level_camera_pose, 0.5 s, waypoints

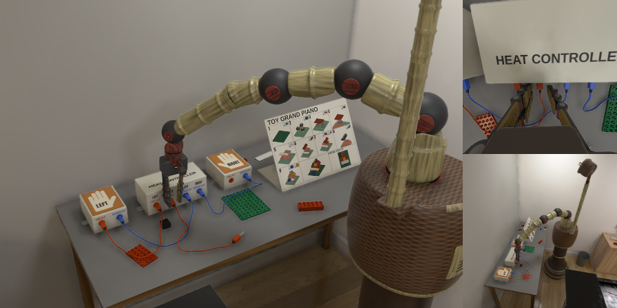R -220 1139 1547, -6 100 -3, 86 7 51, 33. Base. Camera 1207, 0 52 85, 100 0 0
R445785637494600497586507551033 B500500500

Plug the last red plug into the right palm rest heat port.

R462777623497600500599503516033
